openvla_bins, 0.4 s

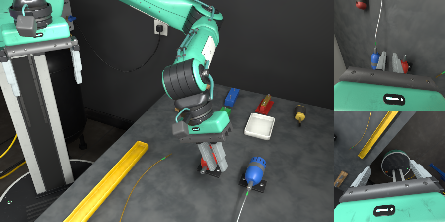R -240 -58 612, -1 84 55, -89 24 -38, 110. L 112 119 670, 37 88 31, -76 9 64, 18. Camera 1403, 0 -84 -55

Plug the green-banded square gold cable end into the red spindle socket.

128 128 128 128 128 128 255 85 107 162 157 133 176 42
